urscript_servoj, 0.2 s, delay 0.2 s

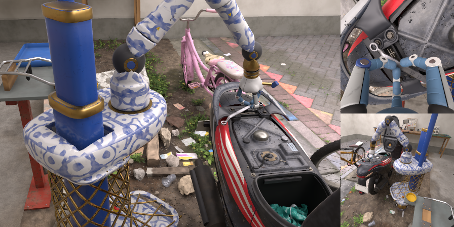R joints 36 36 -2 107 16 27 139, 467 -282 66, 21 -3 -98, -96 18 -21, 10, tips 0 -11 129, 15 7 132, -11 4 132. Torso joints 481. Base. Camera -695 -800 705, 68 55 -49, 64 -77 3
servoj([0.6360, 0.6327, -0.0300, 1.8750, 0.2758, 0.4678, 2.4274])
rq_move(237)
set_thumb([0.000, -0.011, 0.129])
set_index([0.015, 0.007, 0.132])
set_middle([-0.011, 0.004, 0.132])
set_torso([0.481])
set_base([0.000, 0.000, 0.0000])

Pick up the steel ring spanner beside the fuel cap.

servoj([0.6390, 0.6522, -0.0273, 1.8796, 0.2848, 0.4374, 2.4142])
rq_move(244)
set_thumb([0.000, -0.013, 0.131])
set_index([0.011, 0.006, 0.130])
set_middle([-0.007, 0.004, 0.129])
set_base([0.000, 0.000, 0.0002])
